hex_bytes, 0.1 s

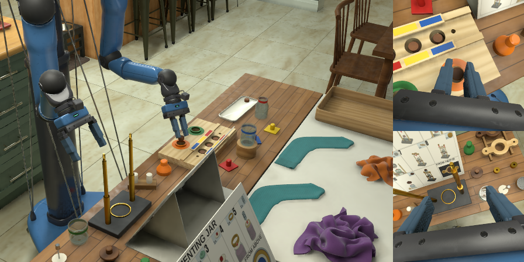R -282 858 1247, 48 80 -36, -60 0 -80, 94. L -10 1053 1661, 29 79 -54, -88 0 -48, 23. Base. Camera 1133, 2 53 85, 100 -4 0

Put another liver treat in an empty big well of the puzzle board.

8008008008008008000007D07FF83E800800800A61800800800
